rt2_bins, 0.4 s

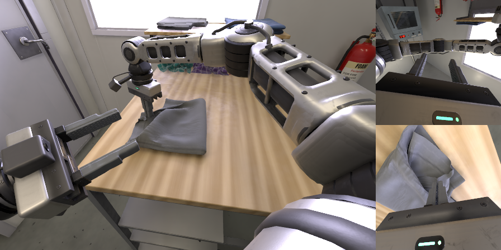R 571 -193 860, 0 0 -100, 95 32 0, 3. L 314 -63 1029, 2 -99 10, 96 5 29, 56. Base. Head -34 40. Camera 110 -48 1191, 63 -43 -64, -56 -83 0

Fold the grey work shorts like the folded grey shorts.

0 131 128 130 128 128 123 252 128 128 128 128 128 128 125 128 128 128 128 128
